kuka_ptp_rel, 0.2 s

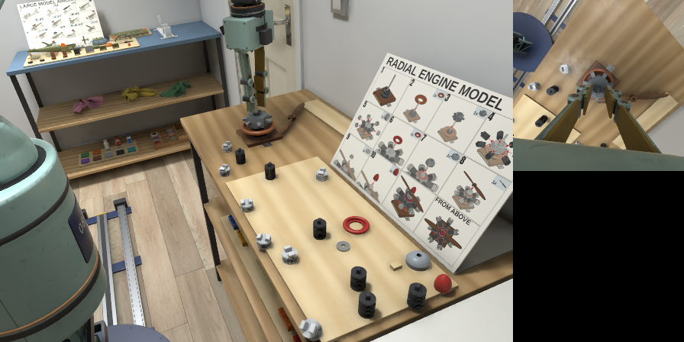R joints -23 39 118 1 23 -101, 647 262 913, 0 1 -100, 84 55 0, 33. Torso joints 165. Camera 292 -753 1353, 26 80 -53, 93 -36 -9

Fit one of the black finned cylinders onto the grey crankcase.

PTP_REL {A1 1.44, A2 -3.67, A3 1.58, A4 8.23, A5 -1.75, A6 -4.99}
